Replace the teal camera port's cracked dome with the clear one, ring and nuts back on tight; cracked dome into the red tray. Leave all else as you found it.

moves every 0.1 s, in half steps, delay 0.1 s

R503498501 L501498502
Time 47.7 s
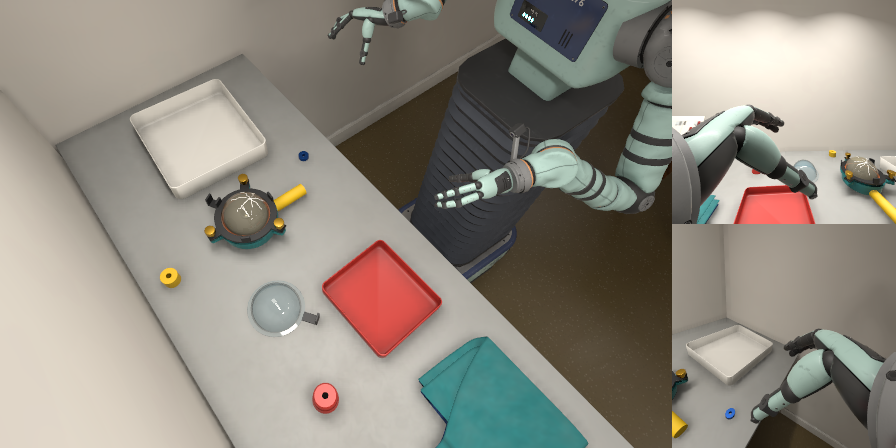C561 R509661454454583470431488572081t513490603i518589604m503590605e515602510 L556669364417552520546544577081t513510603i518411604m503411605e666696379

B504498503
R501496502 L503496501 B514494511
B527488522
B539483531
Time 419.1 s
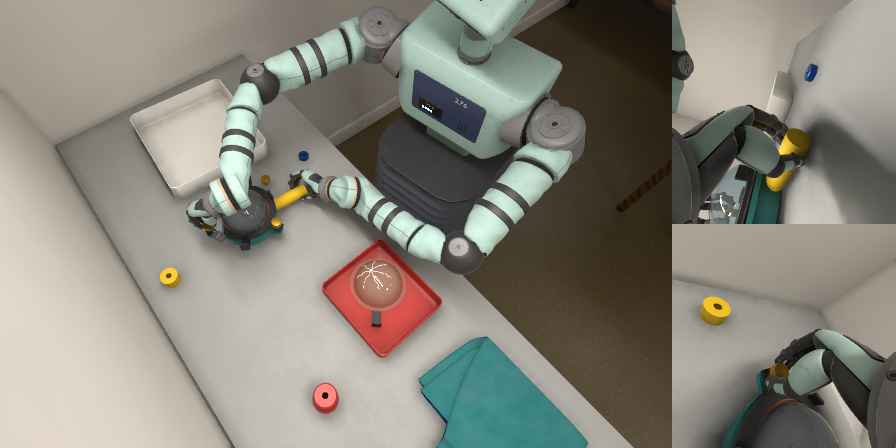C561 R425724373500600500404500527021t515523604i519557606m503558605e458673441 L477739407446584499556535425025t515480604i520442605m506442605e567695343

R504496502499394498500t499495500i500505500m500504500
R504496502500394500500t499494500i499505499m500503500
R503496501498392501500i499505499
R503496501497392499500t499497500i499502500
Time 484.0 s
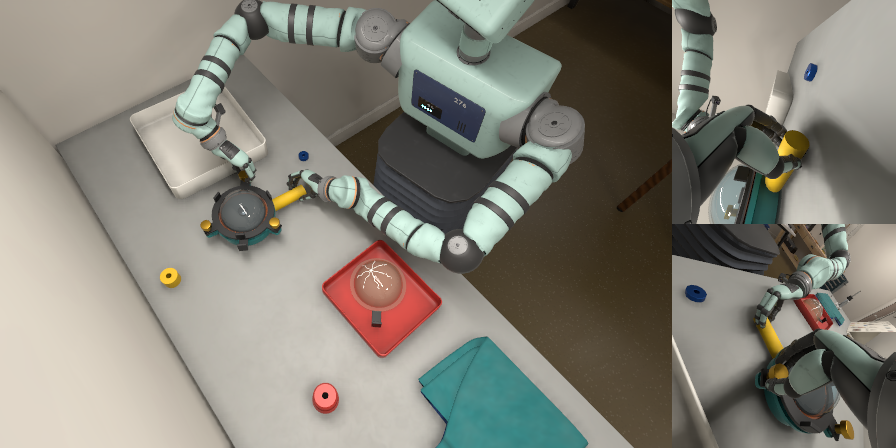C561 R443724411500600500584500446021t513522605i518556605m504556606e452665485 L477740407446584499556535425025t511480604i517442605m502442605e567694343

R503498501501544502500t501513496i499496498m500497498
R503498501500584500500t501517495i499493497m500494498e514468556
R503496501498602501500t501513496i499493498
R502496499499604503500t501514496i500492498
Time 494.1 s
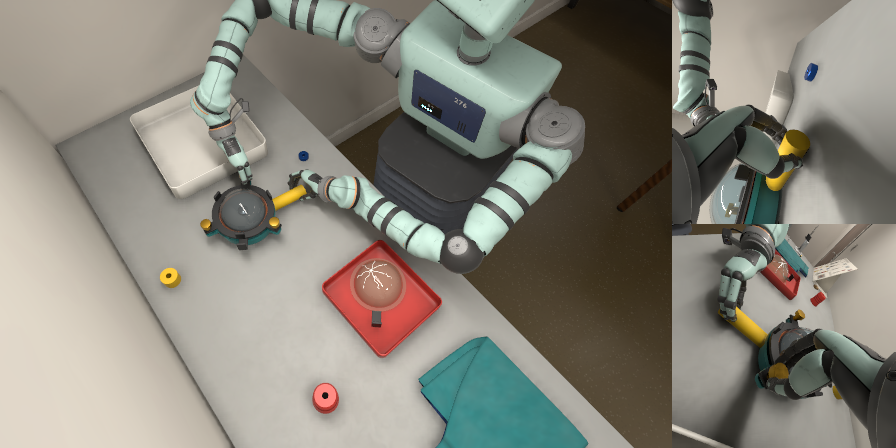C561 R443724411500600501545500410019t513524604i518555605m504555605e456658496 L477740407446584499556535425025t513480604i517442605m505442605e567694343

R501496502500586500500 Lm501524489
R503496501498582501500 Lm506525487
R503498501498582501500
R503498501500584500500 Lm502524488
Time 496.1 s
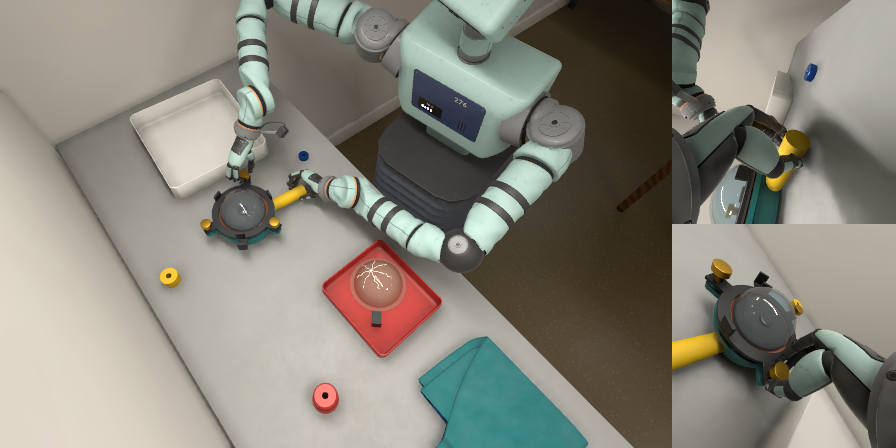C561 R443725411500600502446502416025t513521604i518558606m503558606e457655499 L477740407446584499556535425025t513480604i517442605m502442605e567694343

R502494499497414499500m501505499
R500494500497416499500i500502500m501502500
R499494498497416499500
R502494499497406499500i500499500m500499500
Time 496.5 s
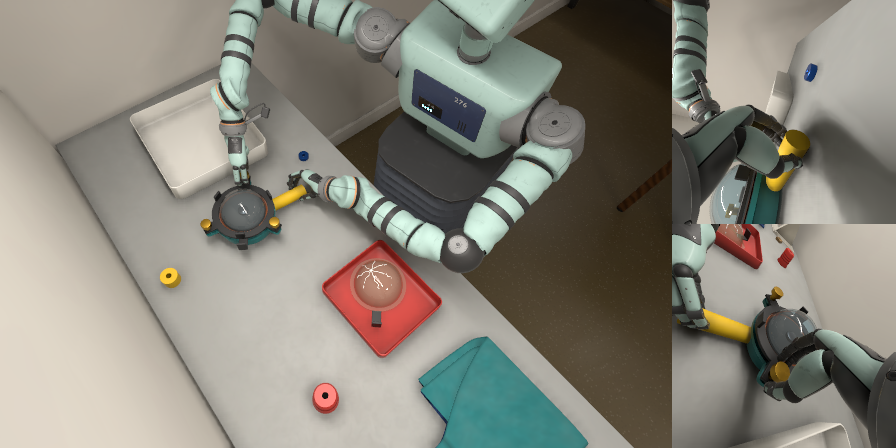C561 R443724411500600502508502400033t513518604i518563605m504563605e458654500 L477740407446584499556535425025t513480604i517442605m502442605e567694343

R502494499497398499500i500499500
R502496499499396498500
R502496499499402498500
R502496499499438498500
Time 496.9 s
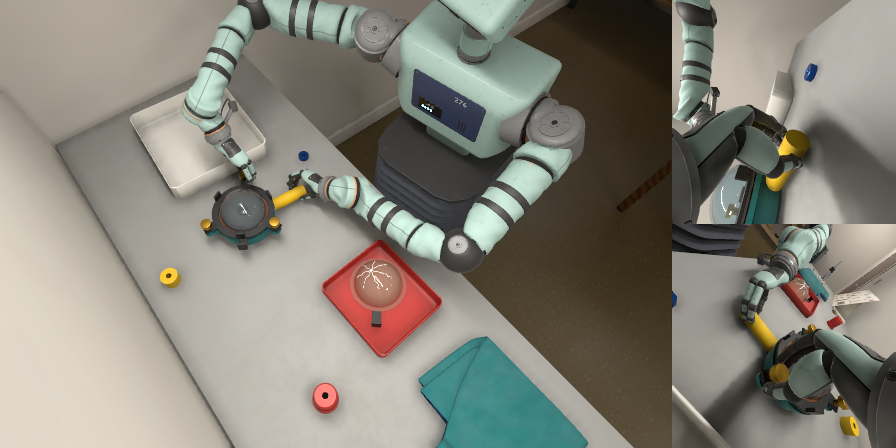C561 R443724411500600501574500433032t513517604i518562605m504562605e454662491 L477740407446584499556535425025t513480604i517442605m502442605e567694343

R502496499500478500500
hold
hold
Rt500502500i500497500m500498500
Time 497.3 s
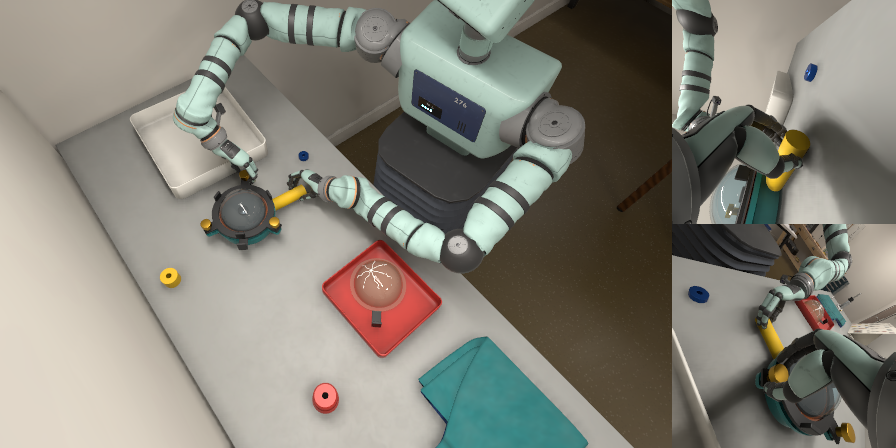C561 R443724411500600500585500447032t513517604i518562605m504562605e452665485 L477740407446584499556535425025t513480604i517442605m502442605e567694343

Rt500504500i500495500m500496500 Lt511448462
Ri500495500m500496500
Rt500504500i500495500m500496500
Rt499503500i500495500m500496500
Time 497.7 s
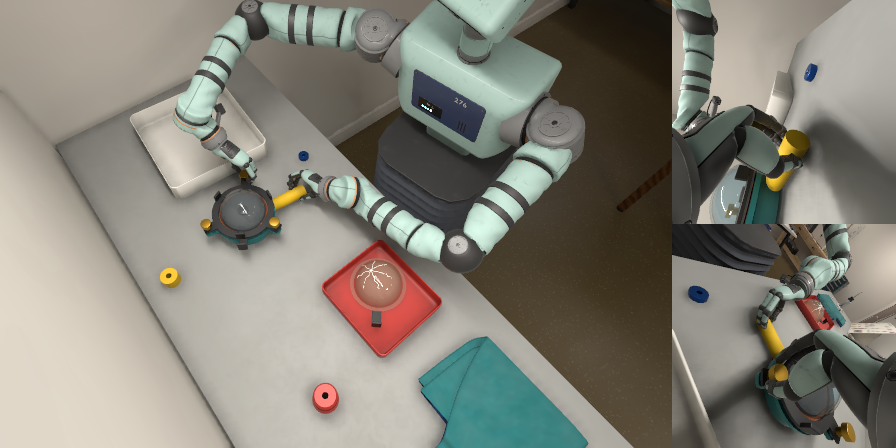C561 R443724411500600500585500447025t513521604i518557605m504559605e452665485 L477740407446584499556535425025t513480604i517442605m502442605e567694343

Rt499503500i500495500m500496500
Rt500499500i499500500m500496500
R501498502500508500500t500503499i500497499m499500500
R501498502501544502500t501509498i500493498m500499499
R503498501501582502500t501515496i500489497m500496498e513470554
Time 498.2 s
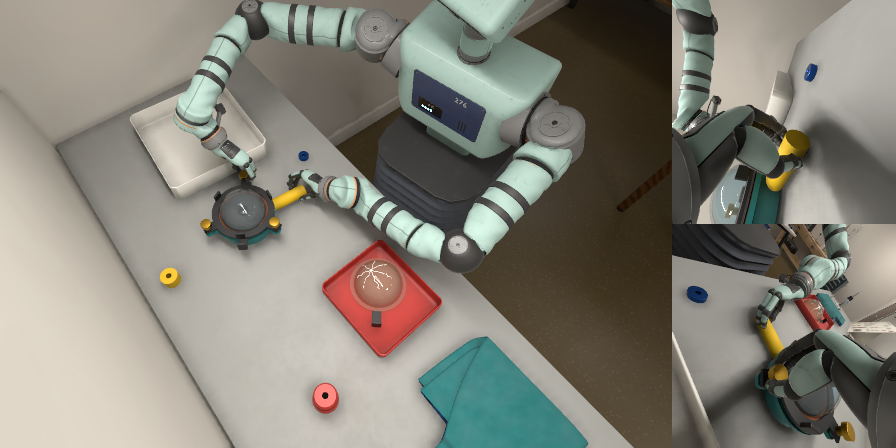C561 R443724411501600500584500445022t513521604i518555606m503556605e453665486 L477740407446584499556535425025t513480604i517442605m502442605e567694343

R503496501498600501500t502515496i499489497m501494498
R502496499498604501500i499488496
R500498500498596501500
R502496499498588501500m500494498
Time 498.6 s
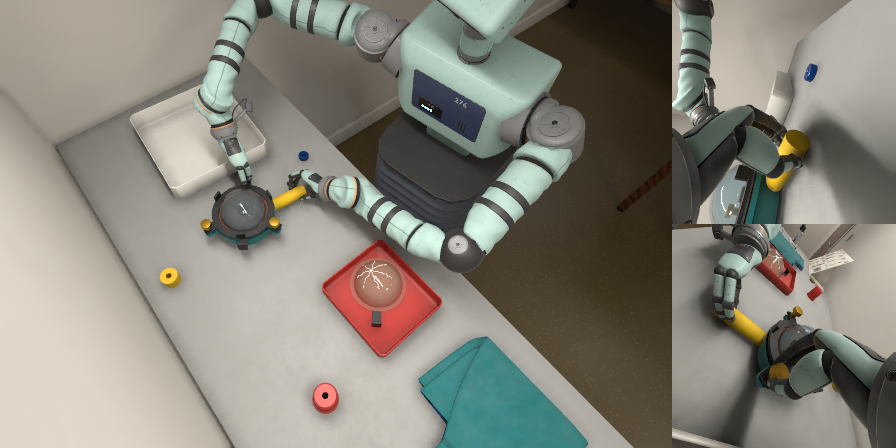C561 R443724411500600501529501404019t513524604i519555606m504556605e456658498 L477740407446584499556535425025t513480604i517442605m502442605e567694343

R503498501500584500500
R503498501500582500500
R503498501498584501500
R500496500499594503500
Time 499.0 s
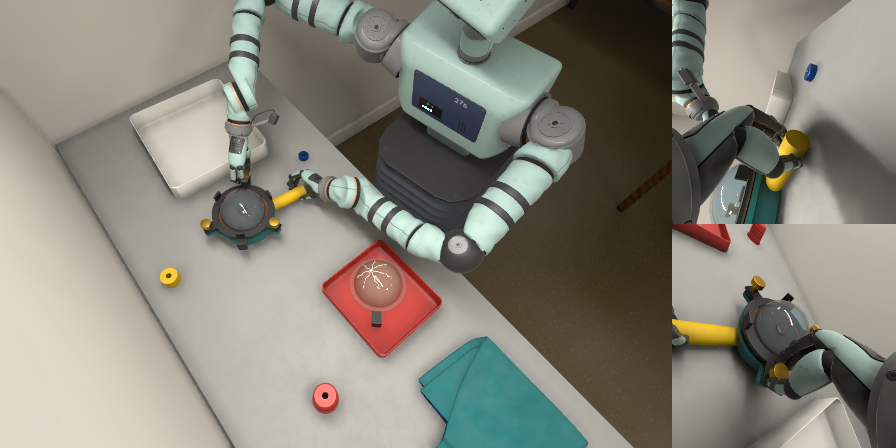C561 R443724411501600501466502406019t513524604i519554605m504556605e458654501 L477740407446584499556535425025t513480604i517442605m502442605e567694343

R500496500499594503500
R500496500498560504500
R500496500499522503500
hold
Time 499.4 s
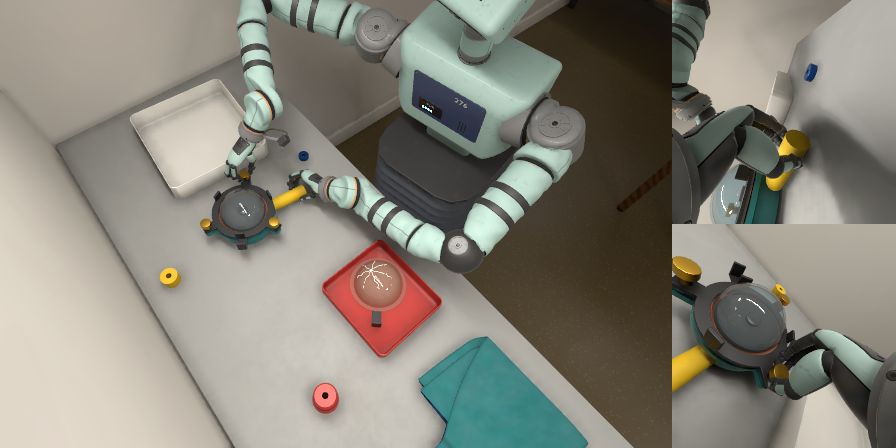C561 R443724410500600500419500441019t512524604i519554605m504556605e456656496 L477740407446584499556535425025t512480604i517442605m502442605e567694343

R499496503
R499496503501502502500t504518495i498488496m500493498
R499496503501516502500t505524491i498484494m500491497
R499496503500530500500t505525490i498483493
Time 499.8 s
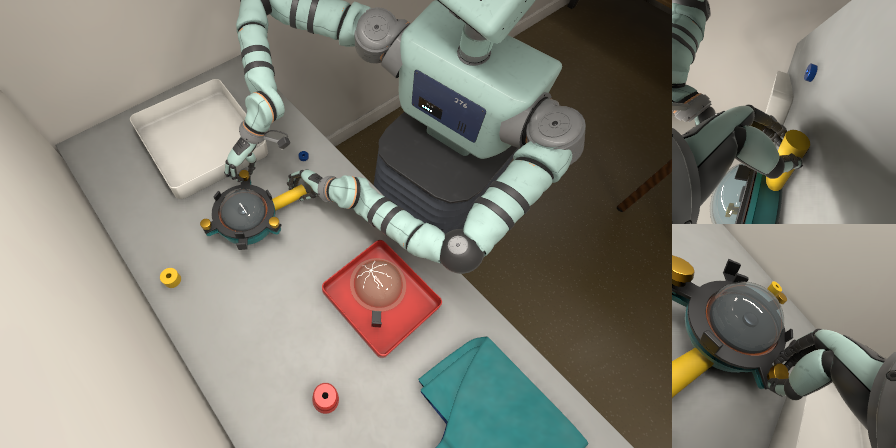C561 R443724410500600500418500443018t512524604i519553605m504556605e456657495 L477740407446584499556535425025t512480604i517442605m502442605e567694343

R501496502500538500500e491502472
R501496502501538502500
R501496502501524502500
Rt506524490m501491496
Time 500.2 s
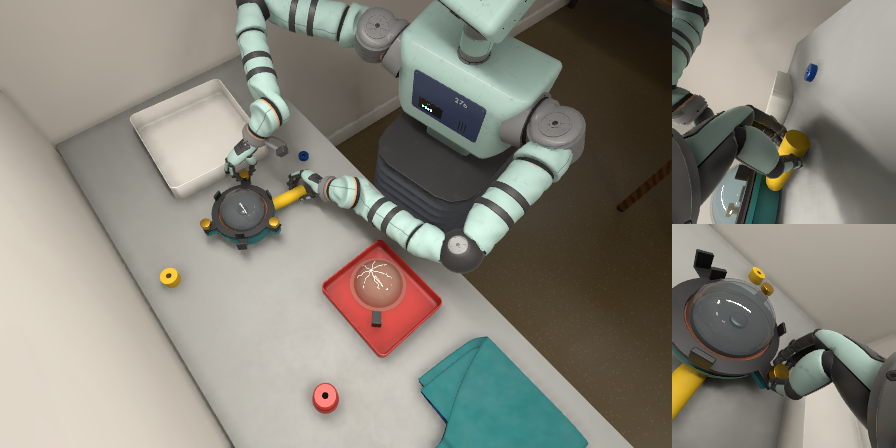C561 R443724410500600500406500466017t511524604i520553605m503555605e454657490 L477740407446584499556535425025t512480604i517442605m502442605e567694343

hold
hold
R499496503500516500500t508524490i496483493
R499496503500532500500
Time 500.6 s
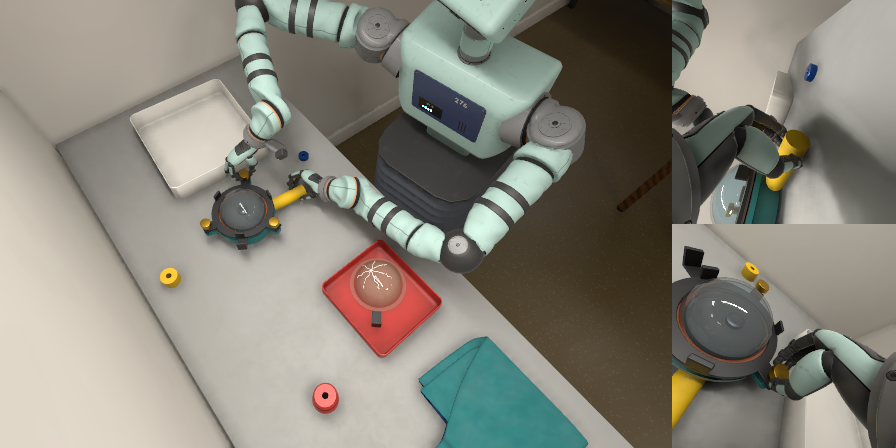C561 R443724410500600500405500469017t511525604i520552605m504556605e454658489 L477740407446584499556535425025t512480604i517442605m502442605e567694343

R499496503500540500500 Lt510448462
R502496503503538501500
R502496503503524501500t509526490i499484494
R502496503500510500500
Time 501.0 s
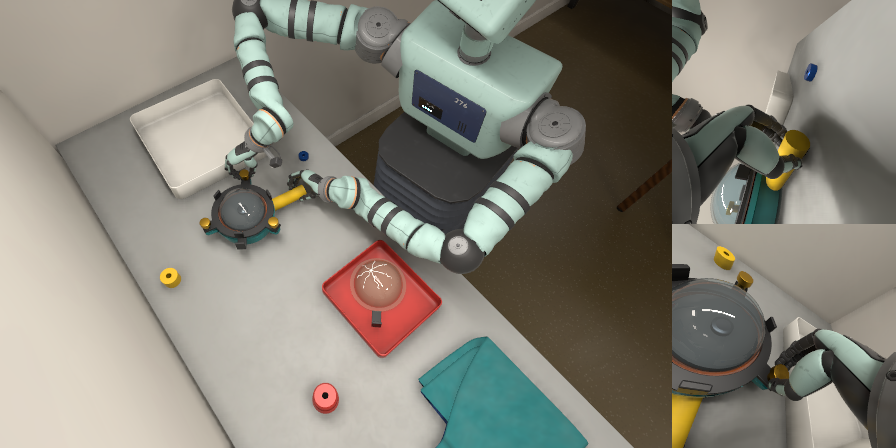C561 R443724410500600500400500495018t511524604i517553605m504555605e452659482 L477740407446584499556535425025t511480604i517442605m502441605e567694343

hold
hold
R502496503501516502500
R502496503501532502500
